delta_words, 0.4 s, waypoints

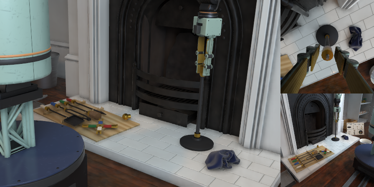R 308 360 1562, 0 100 0, 35 0 -94, 46. Base. Camera 794, 1 30 95, 100 -3 0

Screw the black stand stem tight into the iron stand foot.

R down 1 near 1 cw 5 close 40 B500500500
